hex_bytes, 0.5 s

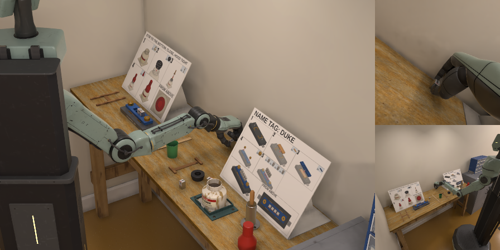R 179 1333 2088, 24 95 17, 78 -30 56, 9, tips 19 36 149, 21 75 151, 8 52 90, -13 48 79. Base. Camera 1366, 0 52 86, 100 0 0

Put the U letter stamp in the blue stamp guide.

800800800800800800FFF80F8967DD81876A7D48008007CB8007FC7E2800800800
